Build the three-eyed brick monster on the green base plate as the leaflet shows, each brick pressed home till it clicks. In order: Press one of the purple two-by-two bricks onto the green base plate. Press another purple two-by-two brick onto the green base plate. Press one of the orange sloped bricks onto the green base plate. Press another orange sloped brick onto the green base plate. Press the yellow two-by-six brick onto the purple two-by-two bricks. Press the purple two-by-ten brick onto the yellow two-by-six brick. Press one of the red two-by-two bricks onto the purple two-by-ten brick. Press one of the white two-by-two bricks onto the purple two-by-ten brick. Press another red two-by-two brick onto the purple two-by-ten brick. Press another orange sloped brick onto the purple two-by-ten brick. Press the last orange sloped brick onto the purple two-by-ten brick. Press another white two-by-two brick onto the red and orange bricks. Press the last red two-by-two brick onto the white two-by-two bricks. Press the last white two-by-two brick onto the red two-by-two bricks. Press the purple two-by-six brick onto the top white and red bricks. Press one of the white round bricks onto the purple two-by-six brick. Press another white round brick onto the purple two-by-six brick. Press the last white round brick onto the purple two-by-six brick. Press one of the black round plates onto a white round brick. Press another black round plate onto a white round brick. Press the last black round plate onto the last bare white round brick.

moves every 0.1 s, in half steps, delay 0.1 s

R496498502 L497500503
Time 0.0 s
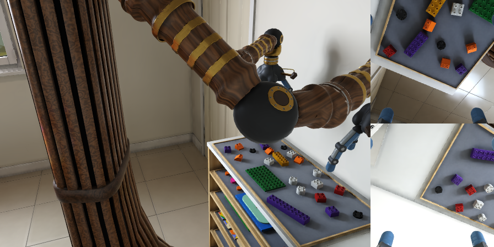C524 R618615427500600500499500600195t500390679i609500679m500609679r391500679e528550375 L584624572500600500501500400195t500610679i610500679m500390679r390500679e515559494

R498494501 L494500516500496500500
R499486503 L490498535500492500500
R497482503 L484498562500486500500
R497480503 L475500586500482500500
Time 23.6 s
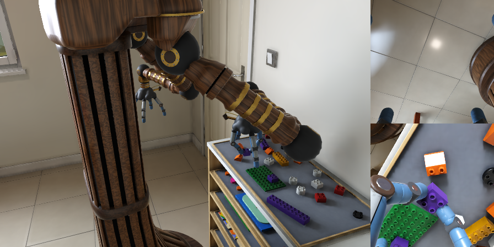C524 R560672548501600501598499518025t500478676i624500674m499522676r377500674e577607445 L427687705500600499599500490195t500610679i610500679m500390679r390500679e496624628

R553508417498484501500i499500500r504500502e496464418
R546516427498486501500e491472432
R532524448498490501500e491484456
R517526470i498500501r502500501
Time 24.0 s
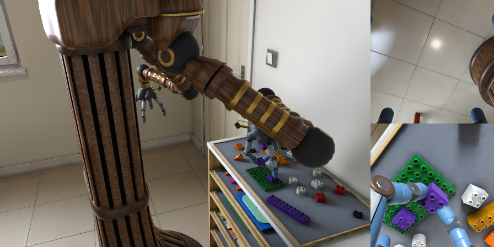C524 R573675529500600500595500531025t500478676i620500675m499522676r383500677e575599424 L427687705500600499599500490195t500610679i610500679m500390679r390500679e495623628

R506518489
hold
R499498498500500500500
hold
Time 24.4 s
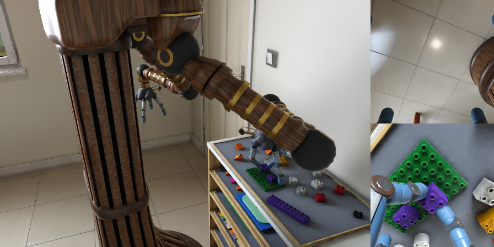C524 R574679526500600500595500532025t500478676i618500676m499522676r384500677e574600423 L427687705500600499599500490195t500610679i610500679m500390679r390500679e496623628

R499500498
R499506498500498500500
R499508498
R500508500500498500500
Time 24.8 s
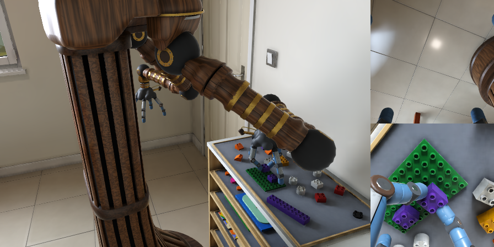C524 R574679526500600500595500532025t500478676i618500677m499522676r384500677e574600423 L427687705500600499599500490195t500610679i610500679m500390679r390500679e496623628

R497506499
R497504499
R499504498
R499508498
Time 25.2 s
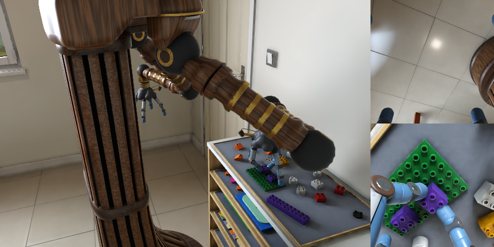C524 R574681526500600500594501533025t500478676i618500677m499522676r384500677e574600423 L427687705500600499599500490195t500610679i610500679m500390679r390500679e496623628

R499510498
R499514498
R499518498
hold
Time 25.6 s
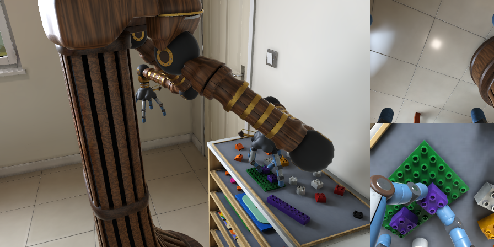C524 R574682527500600500594500533025t500478676i618500677m499522676r384500677e574601423 L427687705500600499599500490195t500610679i610500679m500390679r390500679e496623628

hold
R499506498t500512494m501481490
R499502498t500500501m500499500
R499500498t500499500m500501500
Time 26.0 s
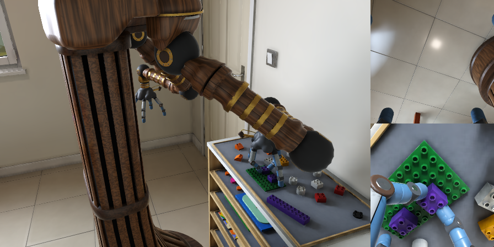C524 R574682527500600500594500533025t500478676i618500677m499522676r384500677e574601423 L427687705500600499599500490195t500610679i610500679m500390679r390500679e496624628

Rt500499499m500501500
Rt500499499m500501500
R499496498t500498500m500502500
R495476502500496500500t500498500
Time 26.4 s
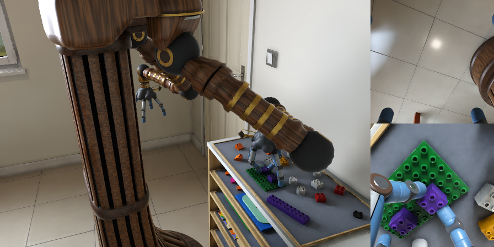C524 R574682527500600500594501533031t500475676i618500677m499525677r384500677e574601423 L427687705500600499599500490195t500610679i610500679m500390679r390500679e496624628

R488456512500488500500m500502500e522478514
R468462541500470500500t500498500i507500497m500502500r493500497e536476545
R450480569500450500500t500497501i516500491m501504501r483500491e542482580
R440494582500440500500t500496502i520500487m501504502r483500490e542488598
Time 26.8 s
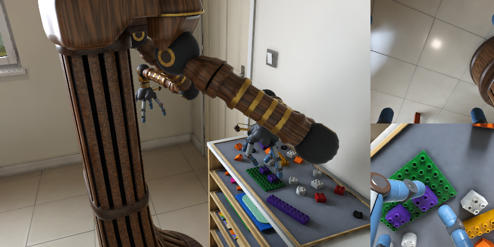C524 R569675533500600500587500549034t500473676i622500675m499527677r380500676e578597427 L427686705500600500599500490195t500610679i610500679m500390679r390500679e496623628

R438500583500440500500t500496502i516500489m501504502r485500490e535490603
R440502577500442500500i513500490r488500491e529490599
R445504568502448499500t500498501i508500493r488500490e521490591
R459508549503462501500i505500495m500501500
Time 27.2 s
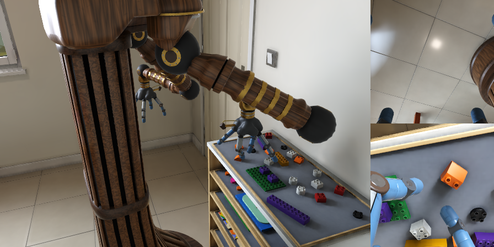C524 R555675553500600499553501585043t500469679i643500660m500531679r360500662e587594455 L427687705500600499599500490195t500610679i610500679m500390679r390500679e496623628

R475512531503474501500i503500497m500501500r495500495
R489508514i503500497r497500498
Ri503500497
R498500496500500500500i503500497
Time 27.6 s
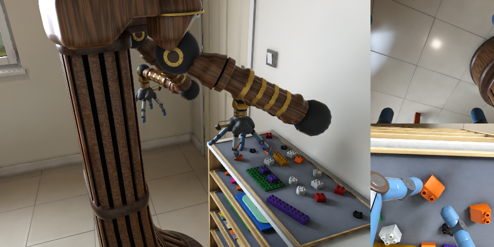C524 R552677558500600500543500590044t500468679i641500662m500532679r353500657e587594461 L427687705500600499599500490195t500610679i610500679m500390679r390500679e496623628

Ri503500497
R499502498t500503500i506500494m500498500
R498518496t500509500m500492500
R497534493502502499500t500504500m500497500
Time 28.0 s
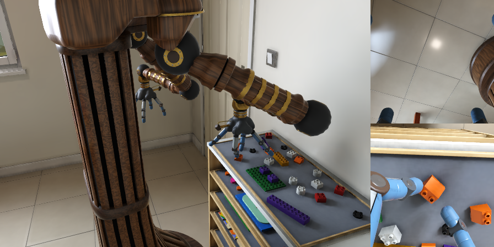C524 R552678558500600499543500590042t500470679i640500663m500531679r354500658e587594461 L427687705500600499599500490195t500610679i610500679m500390679r390500679e496623628

R499526494t500508496i504500496m500488495r502500501
Rt500502500i506500495m500498500r500500499
Rt500504501m500497501r499500499
Rt500505497i505500496m500492496r500500501
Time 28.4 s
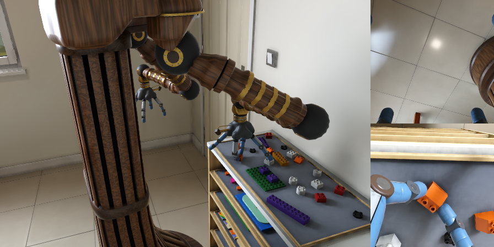C524 R551682557500600500543500590030t500476678i641500662m500525678r356500658e586597460 L427687705500600499599500490195t500610679i610500679m500390679r390500679e496623628

Rt500516490i498500501m500475485r504500504
R499494498t500524482i493500506m500463473r507500506
R500472496t500524484i492500506m500466476r510500508
R504454485500492500500t500524485i492500506m500465476r508500506
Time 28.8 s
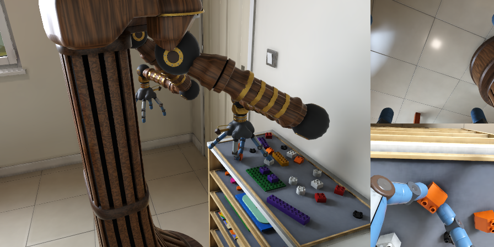C524 R551680557501600500543500590025t500478676i639500664m500523677r363500666e586596460 L427687705500600499599500490195t500610679i610500679m500390679r390500679e496623628

R518458452500470500500i492500506r506500504e523448459
R534472419500448500500i492500505e524428428
R541484401499436503500i492500505r500500499e519422410
R543490400499436503500i492500505r498500498e511424412
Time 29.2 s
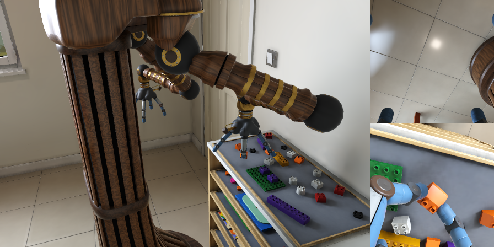C524 R558673542500600500510500600025t500478677i629500671m500523677r374500673e591582445 L427687705500600499599500490195t500610679i610500679m500390679r390500679e496623628

R540500408498440501500i492500505e505430419
R536510418500446500500e497442431
R524522445500464500500
R511530471498482501500
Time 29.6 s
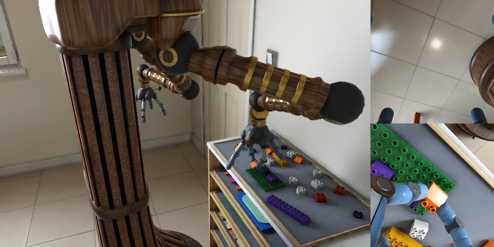C524 R565676525500600501471499596025t500478677i621500675m500523677r377500675e591570430 L427687705500600499599500490195t500610679i610500679m500390679r390500679e495623628

R503520488
hold
hold
hold
R499500498
